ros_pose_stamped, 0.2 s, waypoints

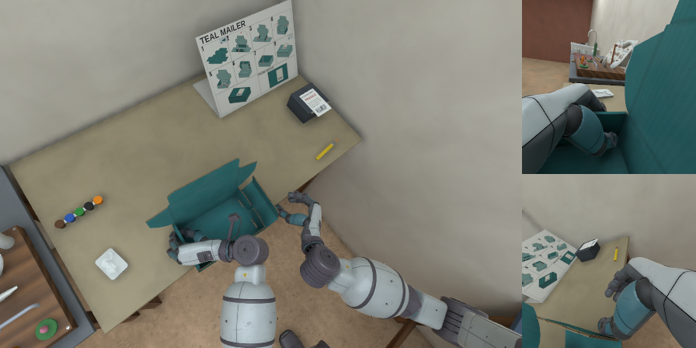R 573 -249 74, 83 10 -55, 3 -99 -13, 44, tips 21 26 153, 30 90 155, 6 90 155. L 699 79 28, 71 5 -70, -4 -99 -12, 4, tips 24 -45 153, 30 -70 155, 6 -69 154. Base. Camera 486 118 950, 22 -37 -90, -62 -77 16
right_pose: {position: {x: 0.5732, y: -0.2494, z: 0.0741}, orientation: {x: -0.881, y: 0.018, z: -0.469, w: 0.066}}
right_gripper: {position: 0.0438}
right_thumb: {thumb_x: 0.0211, thumb_y: 0.0258, thumb_z: 0.1532}
right_index: {index_x: 0.0299, index_y: 0.0897, index_z: 0.1547}
right_middle: {middle_x: 0.0060, middle_y: 0.0903, middle_z: 0.1547}
left_pose: {position: {x: 0.6992, y: 0.0787, z: 0.0278}, orientation: {x: -0.920, y: 0.044, z: -0.386, w: 0.047}}
left_gripper: {position: 0.0039}
left_thumb: {thumb_x: 0.0241, thumb_y: -0.0453, thumb_z: 0.1525}
left_index: {index_x: 0.0300, index_y: -0.0699, index_z: 0.1554}
left_middle: {middle_x: 0.0055, middle_y: -0.0692, middle_z: 0.1542}
base: {forward: 0.0000, left: 0.0000, turn_left: 0.000}

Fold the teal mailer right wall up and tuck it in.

right_pose: {position: {x: 0.5801, y: -0.2380, z: 0.0773}, orientation: {x: -0.876, y: 0.065, z: -0.458, w: 0.134}}
right_thumb: {thumb_x: 0.0205, thumb_y: 0.0253, thumb_z: 0.1531}
right_index: {index_x: 0.0300, index_y: 0.0898, index_z: 0.1547}
right_middle: {middle_x: 0.0060, middle_y: 0.0898, middle_z: 0.1549}
left_pose: {position: {x: 0.6998, y: 0.0799, z: 0.0145}, orientation: {x: -0.911, y: 0.046, z: -0.407, w: 0.055}}
left_gripper: {position: 0.0000}
left_thumb: {thumb_x: 0.0228, thumb_y: -0.0563, thumb_z: 0.1494}
left_index: {index_x: 0.0295, index_y: -0.0583, index_z: 0.1512}
left_middle: {middle_x: 0.0058, middle_y: -0.0642, middle_z: 0.1523}
base: {forward: 0.0000, left: -0.0001, turn_left: 0.000}
